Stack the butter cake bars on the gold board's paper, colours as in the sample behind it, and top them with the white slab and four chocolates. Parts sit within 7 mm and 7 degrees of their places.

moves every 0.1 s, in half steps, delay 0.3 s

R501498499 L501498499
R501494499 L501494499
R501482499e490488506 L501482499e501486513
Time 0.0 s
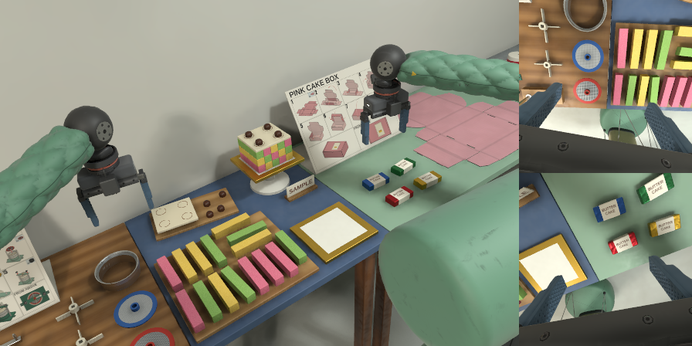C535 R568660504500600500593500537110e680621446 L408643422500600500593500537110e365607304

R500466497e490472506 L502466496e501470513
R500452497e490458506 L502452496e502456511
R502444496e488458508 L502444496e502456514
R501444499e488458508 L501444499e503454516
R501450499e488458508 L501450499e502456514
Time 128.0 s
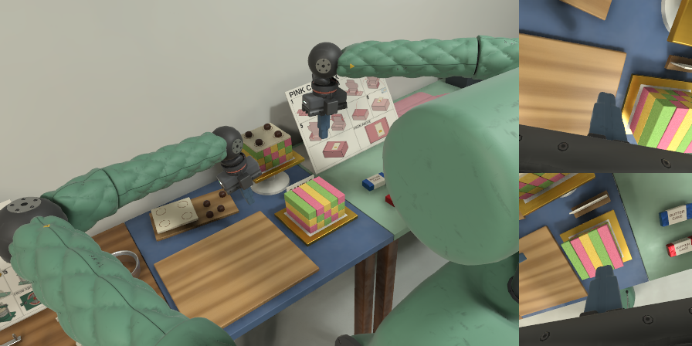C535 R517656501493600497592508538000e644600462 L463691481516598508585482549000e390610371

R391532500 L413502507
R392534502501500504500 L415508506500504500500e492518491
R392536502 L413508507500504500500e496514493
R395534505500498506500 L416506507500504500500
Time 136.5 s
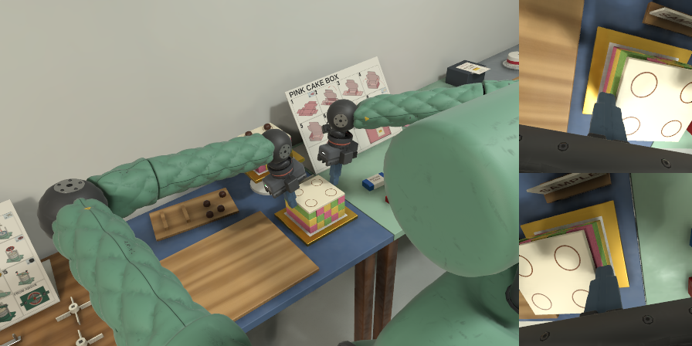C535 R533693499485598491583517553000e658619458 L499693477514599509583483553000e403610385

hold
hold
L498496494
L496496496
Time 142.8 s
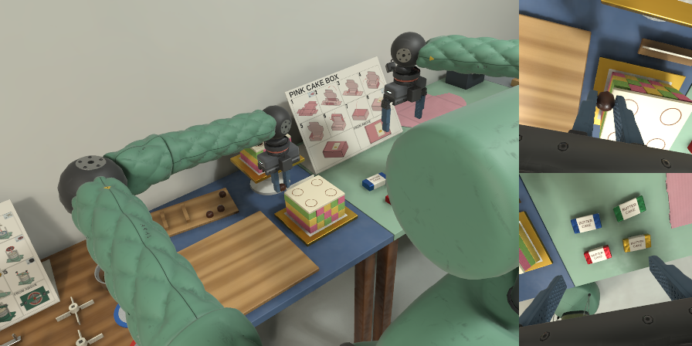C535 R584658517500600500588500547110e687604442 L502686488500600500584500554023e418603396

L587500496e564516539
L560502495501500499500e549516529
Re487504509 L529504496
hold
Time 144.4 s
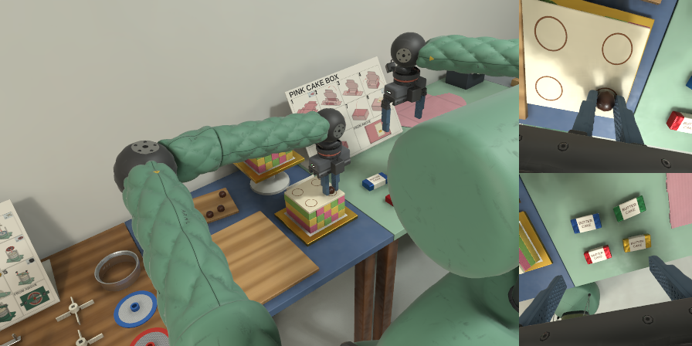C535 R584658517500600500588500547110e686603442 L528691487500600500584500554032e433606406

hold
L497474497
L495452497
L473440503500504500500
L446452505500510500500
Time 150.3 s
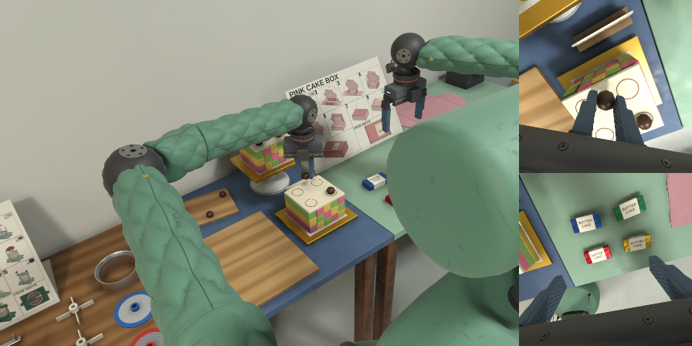C535 R584658517500600500588500547110e686604442 L515685499500600500599500487023e431606405

hold
hold
L500502494
L500510494
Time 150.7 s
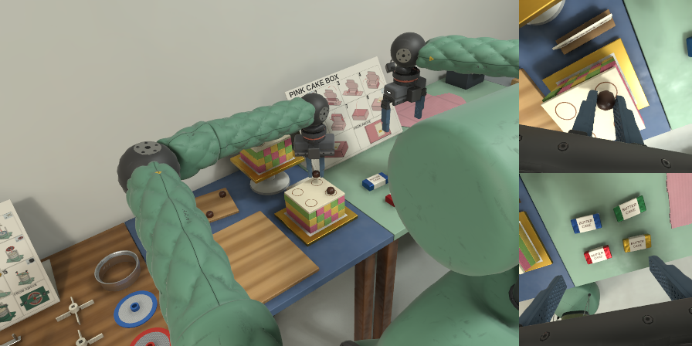C535 R583658517500600500588500547110e686604442 L519685500500600500599500487023e434607407

L500522494
L499528496
L499522496
L497510497500500500509
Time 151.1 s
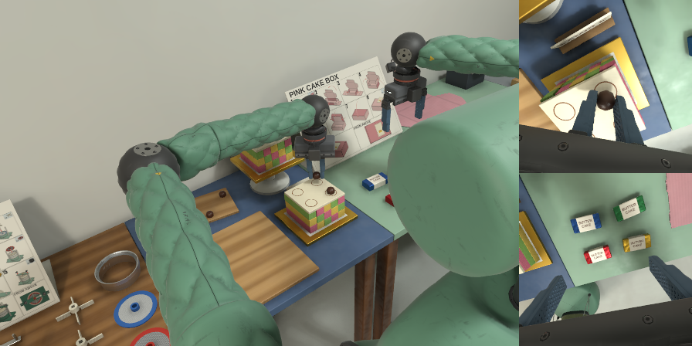C535 R584658517500600500588500547110e687604442 L519688499500600500599500487023e434608407

hold
hold
hold
hold
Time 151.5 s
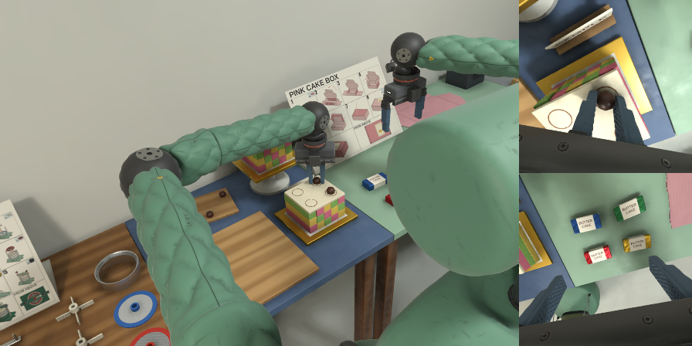C535 R584658517500600500588500547110e687604442 L519691499500600500599500487032e434610407

hold
L500474497e514494507
L495450497e510482505
L473440497e495478497
Re487508509 L447454494e478490487
L417478493e462504478
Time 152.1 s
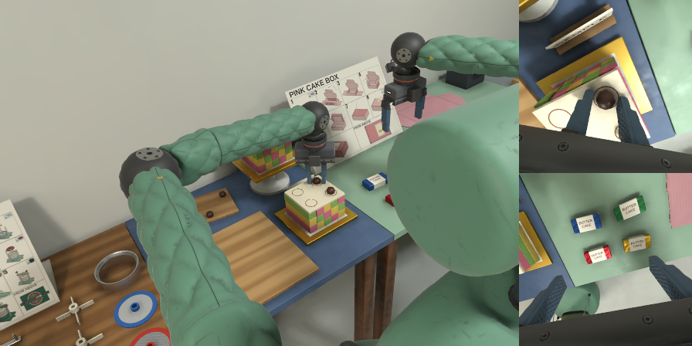C535 R584658517500600500588500547110e687603442 L519688499500600500599500487032e434607407

L397498492e451516471
L392512489e449520470
L392520486e451522469
L390526485e452526467
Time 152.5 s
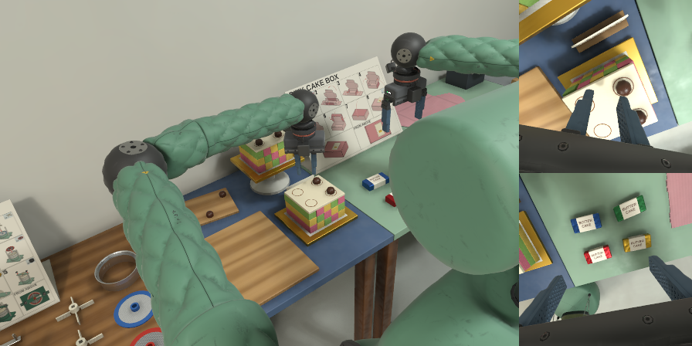C535 R584658516500600500588500547110e686604442 L506681499500600500599500487032e424604401

Re487500509 L392524486e457524469
L393528488e461528471
L394526489e465526472
L391532492e468532475
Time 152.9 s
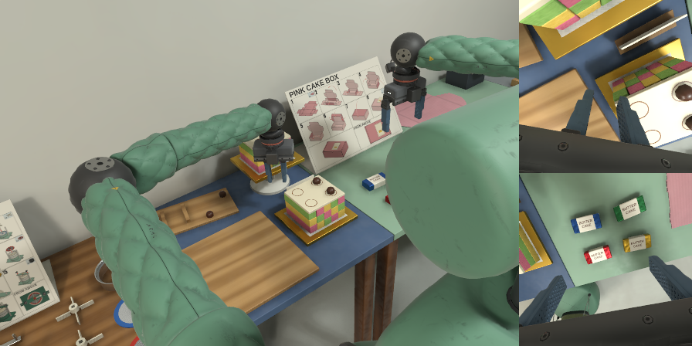C535 R584658517500600500588500547110e687604441 L484686497500600500599500487032e411607392

L395530496e473530478
Re487502512 L392530499e478528482
L394536500e484534485
L398540505e492540491
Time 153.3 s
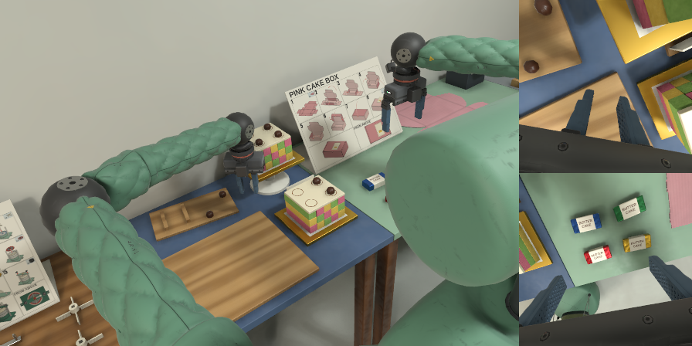C535 R584658517500600500588500547110e687602442 L463692495500600500599500487032e402610384

Re484502512 L407538510e499534499
L430538508
L453536504
L479512503
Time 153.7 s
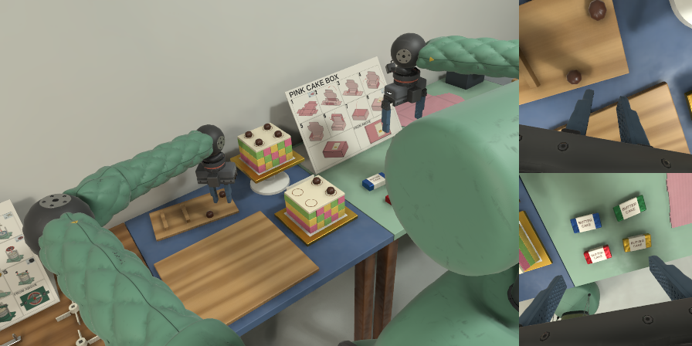C535 R584658517500600500588500547110e687602442 L442700496500600500599500487032e398615380

L492504499
hold
hold
L500518497
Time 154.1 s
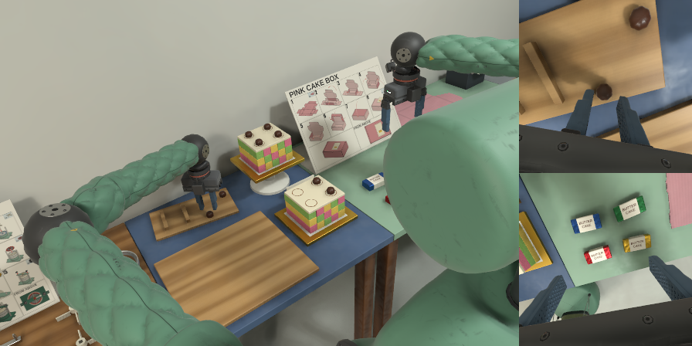C535 R584658517500600500588500547110e687604442 L433706498500600500599500487032e397618379

L500536494
L500536494
L500518497
hold
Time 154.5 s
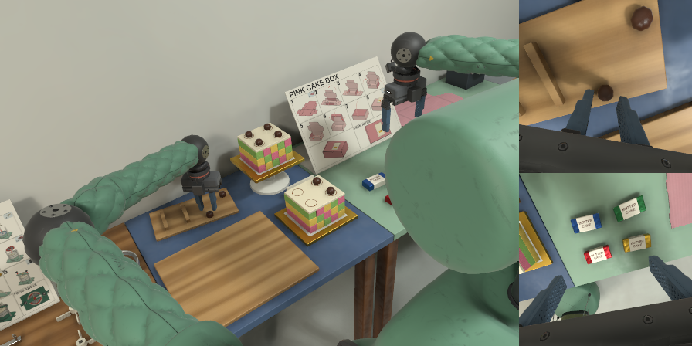C535 R584658517500600500588500547110e687604442 L433710497500600500599500487032e398620379

hold
hold
L497496497500500500490
hold
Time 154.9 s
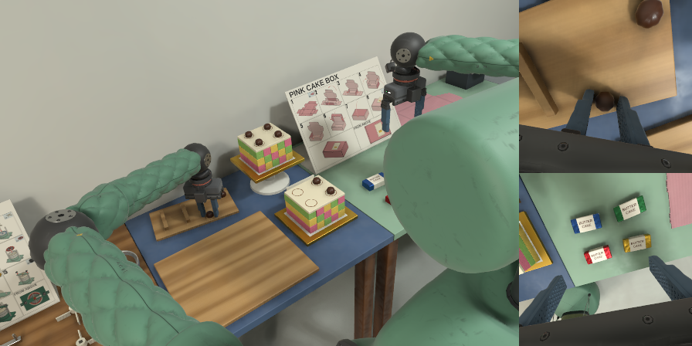C535 R584658517500600500588500547110e687604442 L433713497500600500599500487032e398622380

hold
L500498497
hold
hold
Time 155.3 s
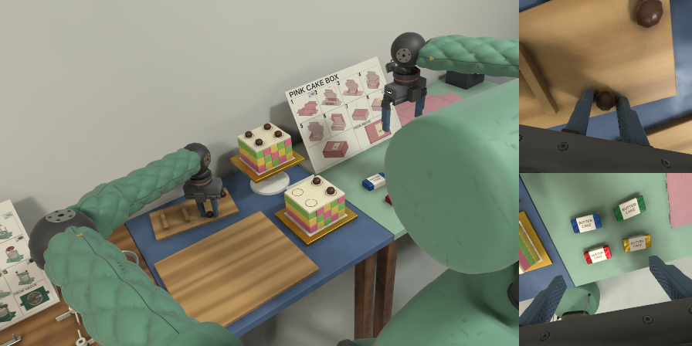C535 R584658517500600500588500547110e687604442 L433713497500600500599500487023e398622380

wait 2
L500470497
L503442497e509480510
L517424493e509468510
Re484506512 L541426486e513470512
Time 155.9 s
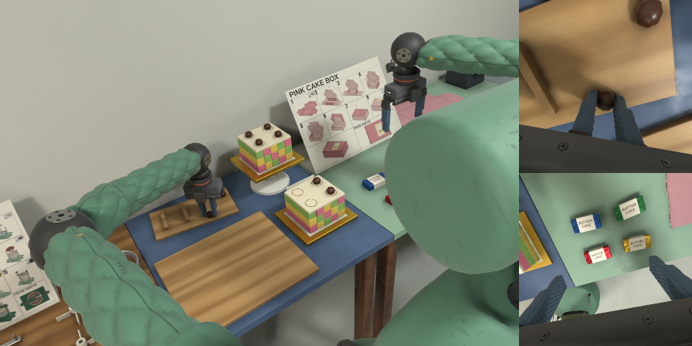C535 R584658517500600500588500547110e687604442 L433712497500600500599500487023e398621379

L569438479e516478518
Re484520512 L595454475e521488521
L608462471e527486527
Re484512512 L614474466e529494530
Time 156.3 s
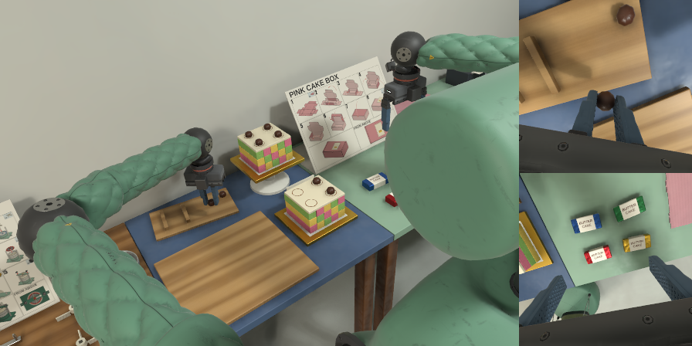C535 R584659516500600500588500547110e687604442 L441698495500600500599500487023e397613379

L613470467e533494532
Re485490510 L613470467e537490536
L613482465e540502539
Re485496510 L612472470e543492540
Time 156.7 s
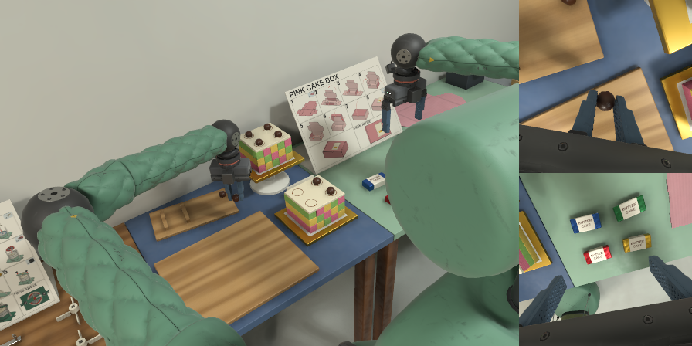C535 R584657517500600500588500547110e687604442 L464691490500600500599500487023e400608382

L615478468
L614482469
L612476470
L607482467e554498543
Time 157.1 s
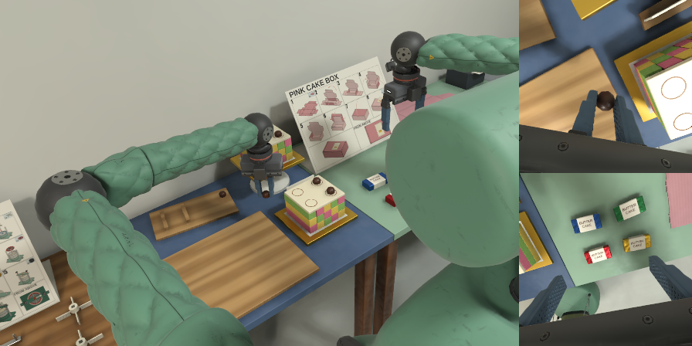C535 R584659516500600500588500547110e687604442 L487688483500600500599500487023e407606388

L585490473e549500537
L562496480
L529502488
hold
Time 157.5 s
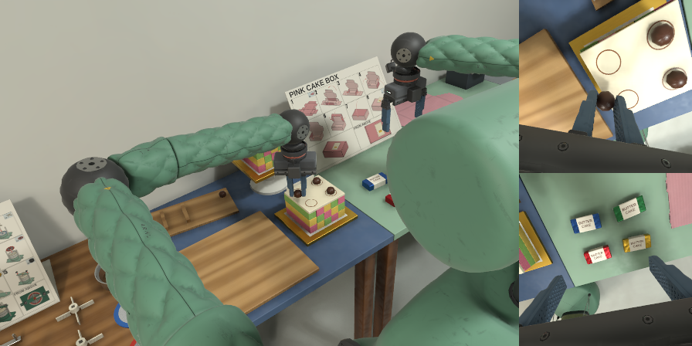C535 R584658517500600500588500547110e687603442 L509684478500600500599500487023e416603395

hold
hold
L500516497
L500534497
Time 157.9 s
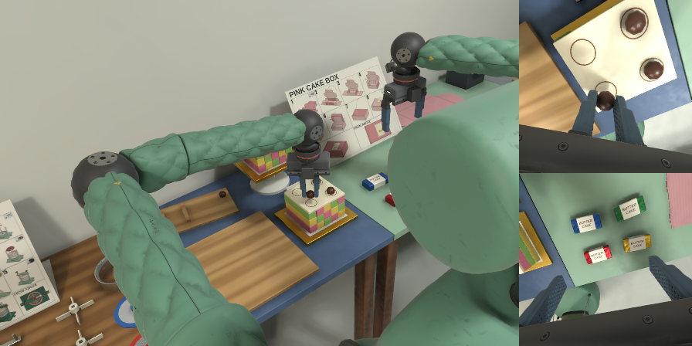C535 R583658517500600500588500547110e686604442 L512685477500600500599500487023e417604396

L500534497
L499514499500500500509
L499502499
hold
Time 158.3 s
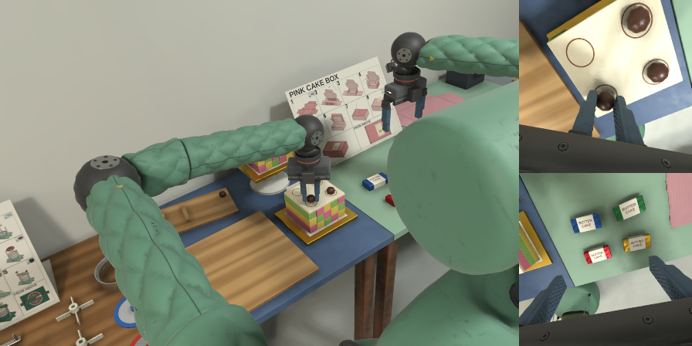C535 R584658517500600500588500547110e687604442 L513690477500600500599500487023e418607397

hold
hold
hold
L499474496
L495452497e504482502
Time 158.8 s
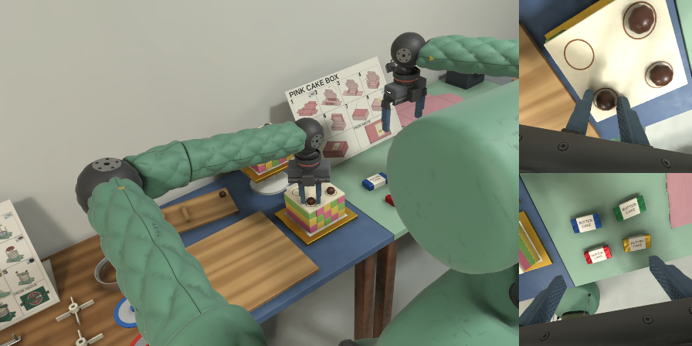C535 R584658517500600500588500547110e687604442 L513691477500600500599500487032e418607397

L476442506500506500500e496478496
L449452515500514500500e487486488
L423480525500522500500e478506484
L404502534500528500500e474520483
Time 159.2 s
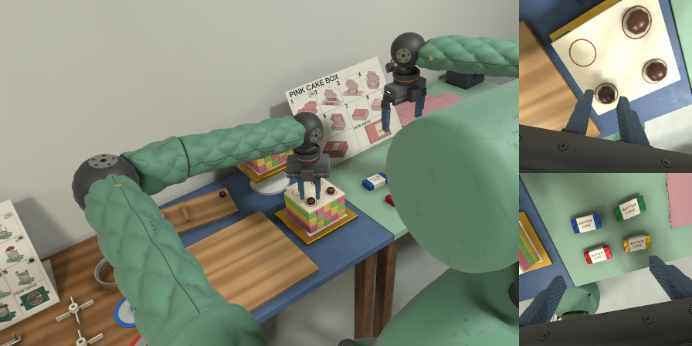C535 R584658517500600500588500547110e687603442 L511684477500600500599500486032e417603396

L398518539500532500500e477528486
Re487510509 L400528540500534500500e485534489
L404526545501534499500e493534495
Re487512509 L406526548501534499500e497534500
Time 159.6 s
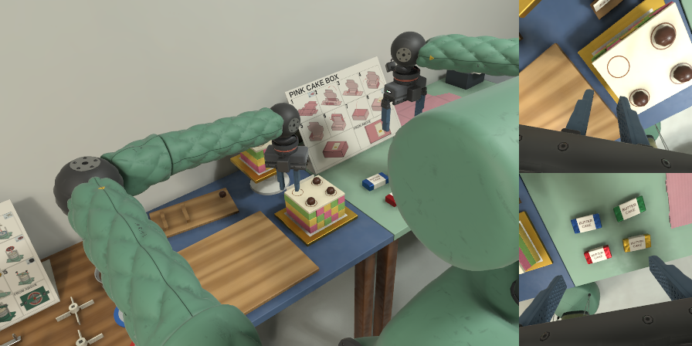C535 R584658517500600500588500547110e687603442 L494683484500600499595500468032e410604391

L409522551501532501500
L409526554501532501500
L414532554501532501500
L413530561501534501500e530538525
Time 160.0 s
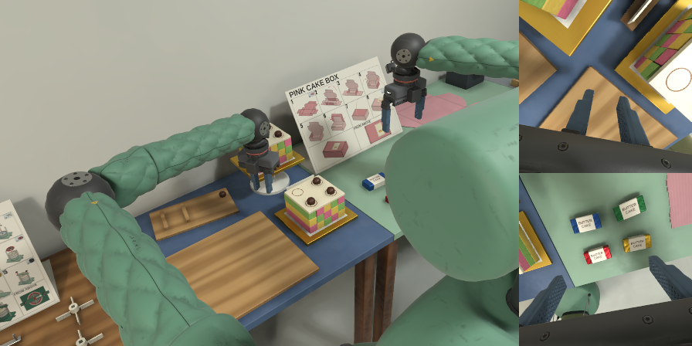C535 R584658517500600500588500547110e687603442 L474688495501600500584499446032e407609389

Re485504510 L418530561501532501500e538536531
L421530564501532499500e546540537
L427538565501532499500e557552543
L434536561501528501500e565548547
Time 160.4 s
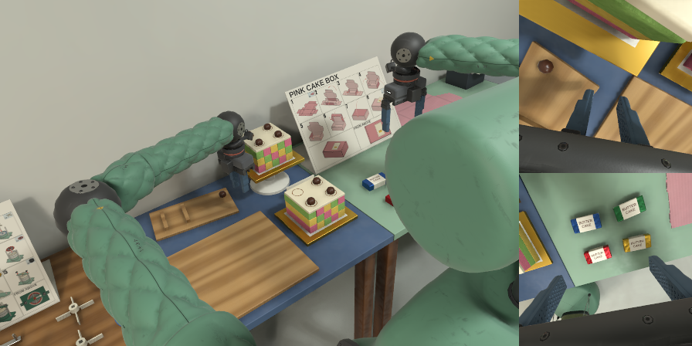C535 R584658517500600500588500547110e687603442 L456695507500600499570499428032e409614391

L449538545501520501500e564546542
Re484510512 L467536529
L485516513
L496506501501500501500
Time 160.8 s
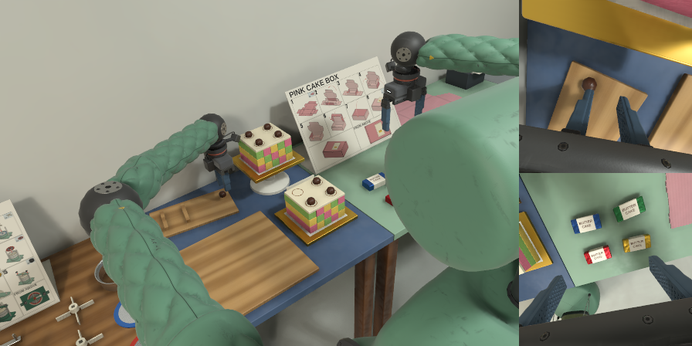C535 R584658517500600500588500547110e687603442 L443704519501600499555499416032e417622397

hold
hold
hold
hold
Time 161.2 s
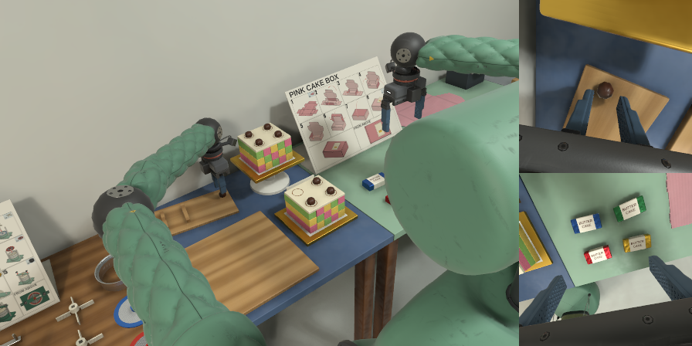C535 R584658517500600500588500547110e687603441 L441706521500600500554499416032e419624398

L500504500
L501512501
L503522500
L501528499e536526519
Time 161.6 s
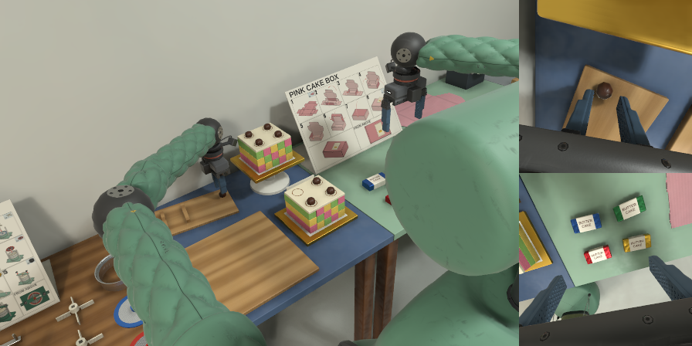C535 R584658517500600500588500547110e687604442 L441707522500600500554500416032e419625398

L500522497
L497510497
L499504496
hold
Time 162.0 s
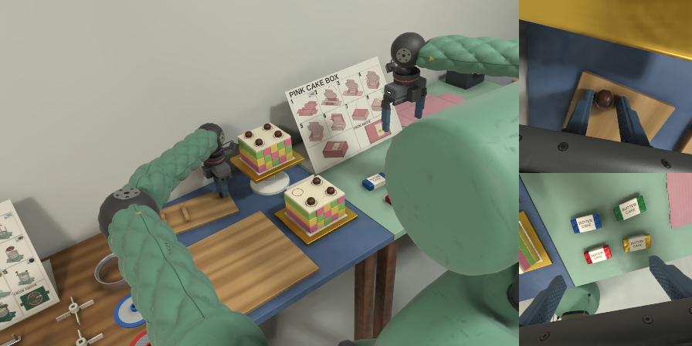C535 R584658517500600500588500547110e687603442 L442712522500600500554500416032e421627399

L500496497500500500490
hold
hold
hold
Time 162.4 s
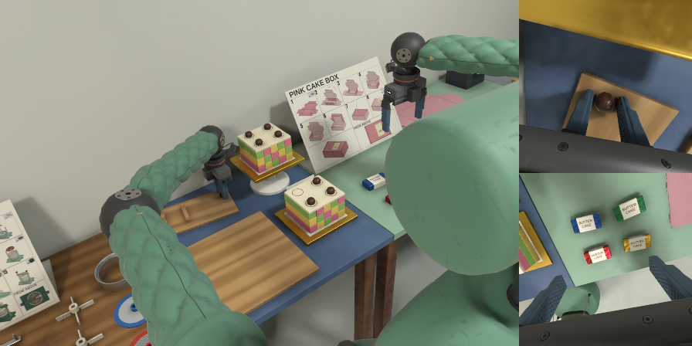C535 R584658517500600500588500547110e687603442 L441713522500600500554500416026e421627399

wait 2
L499470496
L500442494
L511424485
L528428468e490470495
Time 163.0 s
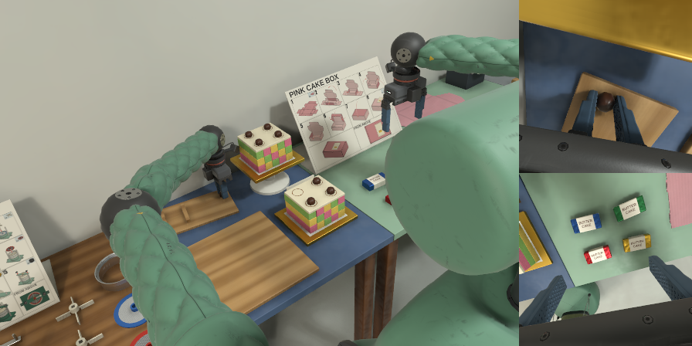C535 R584658517500600500588500547110e687604442 L442712522500600499554499416023e421627399

L546438446e475468484
Re484506512 L558450430e470472478
L570464419500500500500e469484477
L573466420e474482480
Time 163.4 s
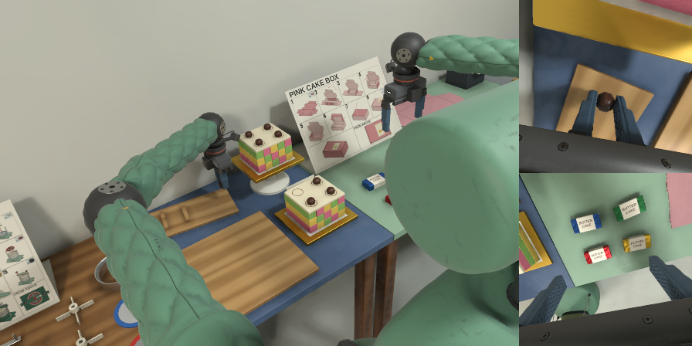C535 R584658517500600500588500547110e687604441 L446698517500600500554500416023e414618395

Re485506513 L576478420e482492486
L580476424e491492492
L589478429e504494502
Re485508510 L596478439e513494512
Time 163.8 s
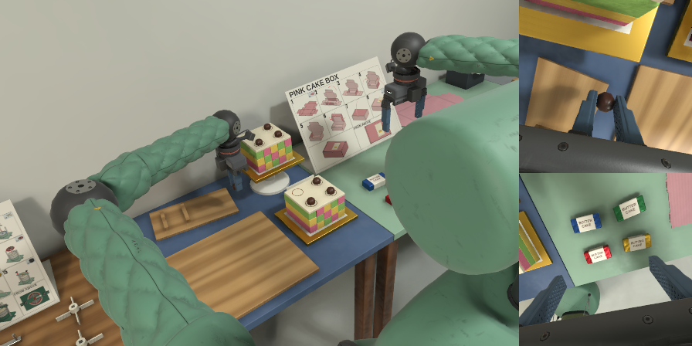C535 R584658517500600500588500547110e687603442 L463691499499600501554501416023e406612388

L600478457e530498525
Re485496510 L607474473e543494537
L609484487e558504548
L602480504e565502552
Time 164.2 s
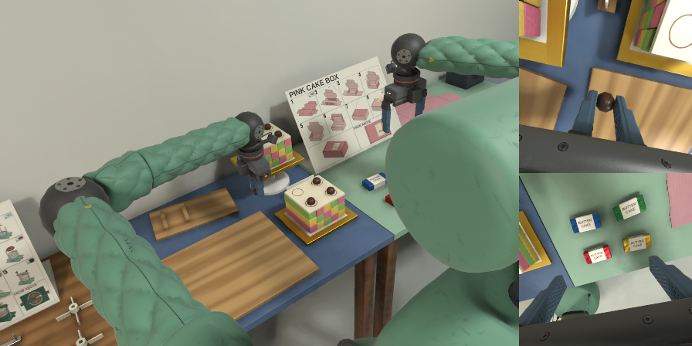C535 R584658517500600500588500547110e687604442 L483687488500600501554501416023e406608388

Re484500512 L580492509e562512546
R497494497 L556496512501500499500e550510536
L528502505
hold
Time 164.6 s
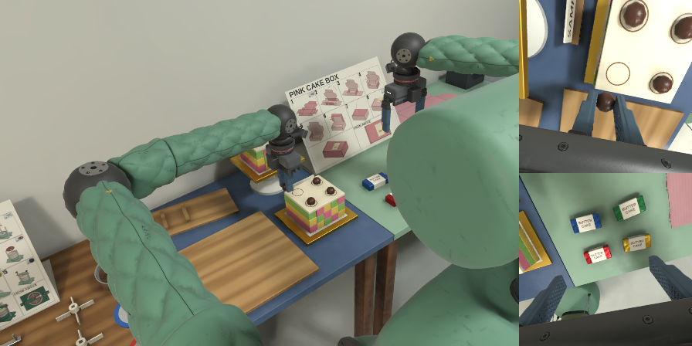C535 R584658517500600500588500547110e687602442 L502685489500600500554500416023e416606396

L499492499
hold
L500502497
L501518499
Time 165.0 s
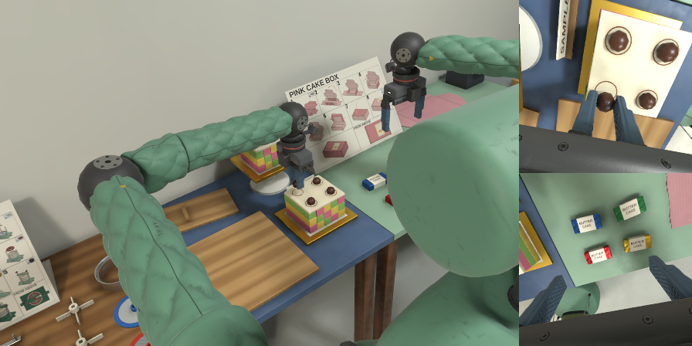C535 R583658517500600500588500547110e686604442 L504685490500600501554500416023e419607397

L500536500
L500532500
L500514497499500501509
L500500497
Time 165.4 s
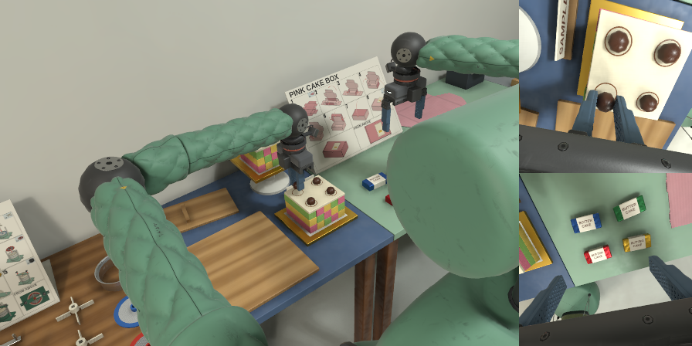C535 R584658517500600500588500547110e687604442 L504689490500600501554500416023e419609398

L499498496500500500500
hold
hold
hold
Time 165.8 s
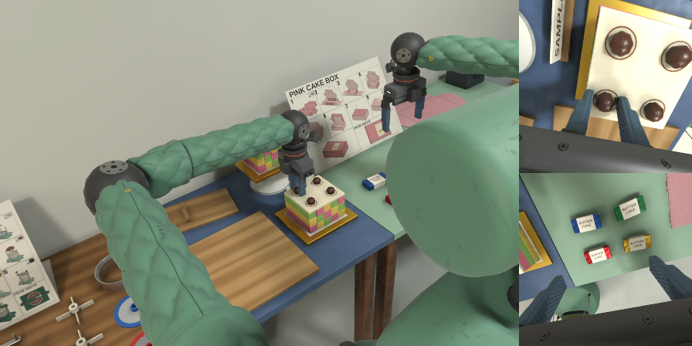C535 R584658517500600500588500547110e687604442 L504691490500600500554500416032e420610398

L500468497
L500440494e508478503
L498426480e497468497
L496438456e484474488
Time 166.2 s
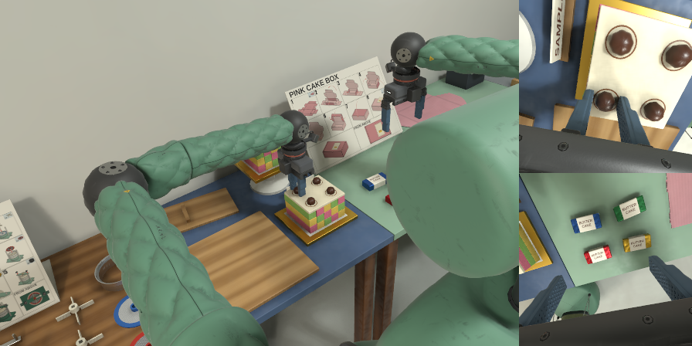C535 R584658517500600500588500547110e687604442 L504690490500600500554500416032e419610398

L492446430e468476475
L490464407499500499540e460486466
L491468402499500499540e456488462
L492468397500500500540e457488460
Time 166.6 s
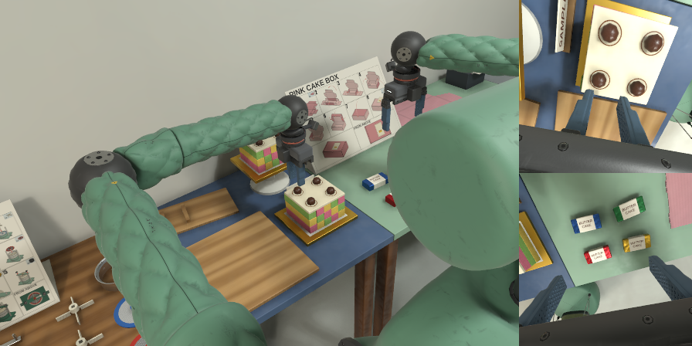C535 R584658516500600500588500547110e687603442 L504677482500600500554500416032e414602394

L492470395500500500522e459488459
L492474395e459490459
L492474397e463492461
L492478403e465494464
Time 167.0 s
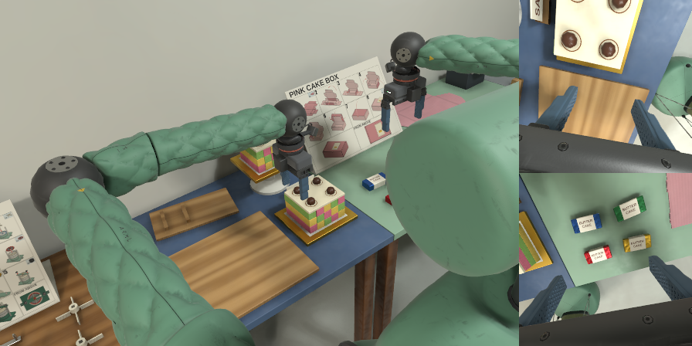C535 R584658516500600500588500547110e687605442 L502671460500600501554501416080e404597384

L492492422e475502472
L495496446
L498502470
L501498489
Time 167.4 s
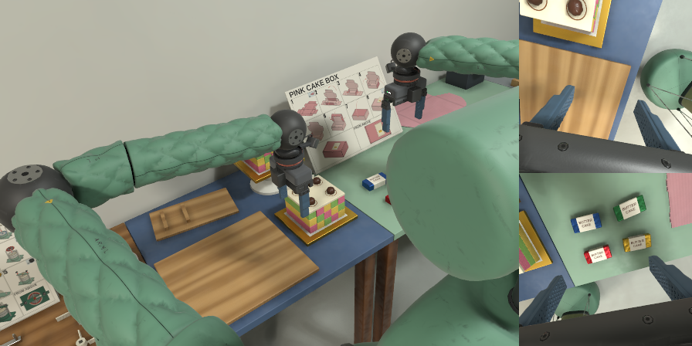C535 R584658516500600500588500547110e687604442 L500668442500600501554501416080e396594375

hold
hold
hold
hold
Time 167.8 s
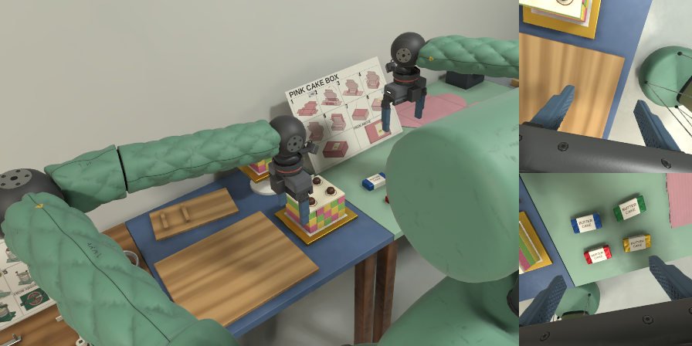C535 R584658517500600500588500547110e687605442 L500668440500600500554500416080e394594373

hold
L499496499
hold
hold
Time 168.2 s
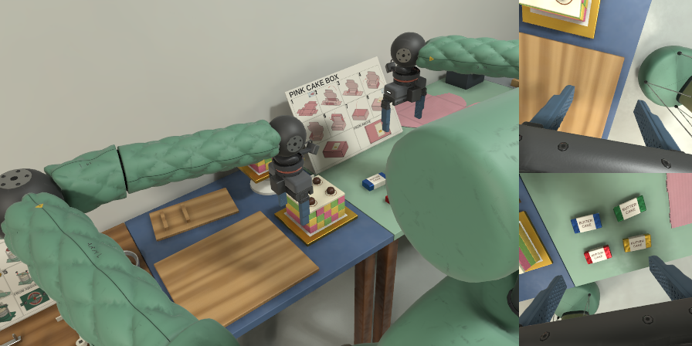C535 R584658517500600500588500547110e687605442 L500668440500600500554500416080e394594373

hold
hold
hold
hold
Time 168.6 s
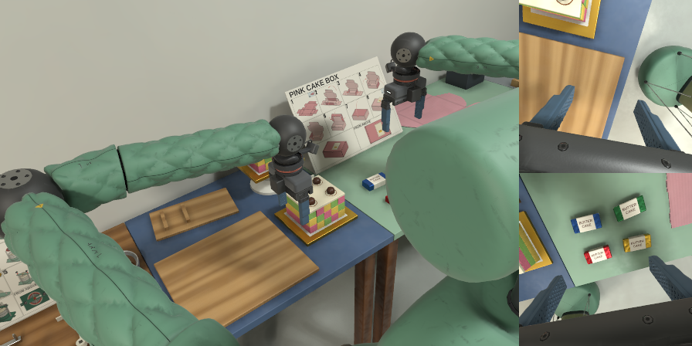C535 R584658517500600500588500547110e687605442 L500668440500600500554500416080e394594373

done
